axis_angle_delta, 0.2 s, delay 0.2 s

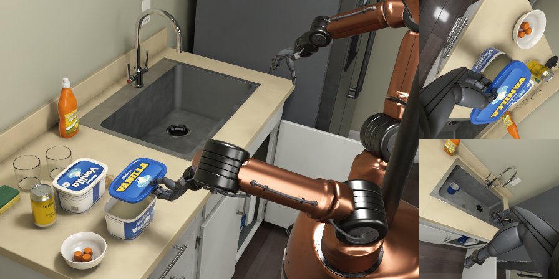R 399 -405 346, 0 -1 -100, 91 -43 0, 81, tips 13 -10 103, 18 89 104, 3 90 105, -11 90 102. L 578 104 184, 100 -2 -1, 1 0 100, 0, tips 15 -40 101, 18 -52 103, 4 -50 100, -11 -63 102. Camera -24 1171 1138, 32 -77 -55, -90 -43 7

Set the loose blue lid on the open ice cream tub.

right position: 0.0 0.0 0.0
left position: 0.2 -0.1 -2.3; rotation: 0.74 -0.48 0.46 3.9; thumb: 0.1 -1.0 -0.5; index: 0.0 0.5 -0.1; middle: 0.0 0.3 -0.1; ring: 0.0 0.0 0.0
